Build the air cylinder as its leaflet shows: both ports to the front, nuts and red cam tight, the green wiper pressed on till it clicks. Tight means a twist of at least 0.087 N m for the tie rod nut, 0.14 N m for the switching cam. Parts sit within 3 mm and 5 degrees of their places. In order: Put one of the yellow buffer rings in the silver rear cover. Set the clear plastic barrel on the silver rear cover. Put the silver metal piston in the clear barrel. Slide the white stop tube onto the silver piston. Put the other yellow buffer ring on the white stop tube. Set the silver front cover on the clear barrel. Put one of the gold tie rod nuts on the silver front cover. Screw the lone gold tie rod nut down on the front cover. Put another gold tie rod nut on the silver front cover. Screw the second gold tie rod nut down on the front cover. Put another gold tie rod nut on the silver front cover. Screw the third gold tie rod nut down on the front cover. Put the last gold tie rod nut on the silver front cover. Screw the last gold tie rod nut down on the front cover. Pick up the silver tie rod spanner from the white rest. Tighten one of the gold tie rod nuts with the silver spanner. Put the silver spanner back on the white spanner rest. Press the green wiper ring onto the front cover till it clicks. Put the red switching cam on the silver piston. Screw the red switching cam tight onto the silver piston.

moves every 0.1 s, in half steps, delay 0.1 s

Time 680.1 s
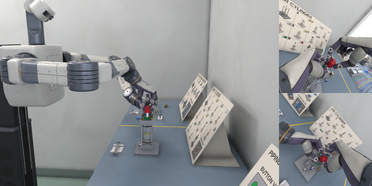C512 R507571536500600500598500518016t515531624i524561625m505564625r490543556l478542551e455522453 L507579538489531405401500511001t517465624i517441625m507455562r490457556l478458551e458532654

R499498496500538500500
R498498497498518501500
R498500494498504501500
hold
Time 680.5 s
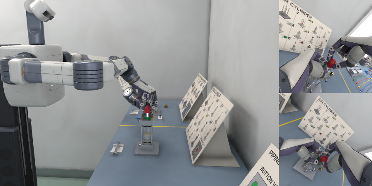C512 R507571536500600500600500497016t515531624i525561625m505564625r490543556l478542551e457522456 L507579538489531405401500511001t517465624i517441625m507455562r490457556l478458551e458532654

hold
R499500496498520501500
R499500496498540501500
R498500497498554501500e520494544
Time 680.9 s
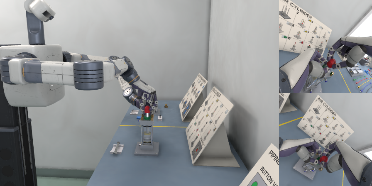C512 R507571536500600500599500490016t515531624i525561625m505564625r490543556l478542551e458522459 L507579538490531405401500511001t517465624i517441625m507455562r490457556l478458551e458533654

R497498495500554500500t500530487
R497498495500536500500
hold
R497500495499504503500
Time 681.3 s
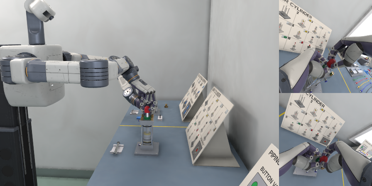C512 R507571536501600500593499463016t515531624i525561625m505564625r490543556l478542551e460521465 L507579538489530405401500511001t517465624i517441625m507455562r490457556l478458551e458533654

hold
hold
Rt500516495i498492497m501491496
Rt501500500i500500501m500499500
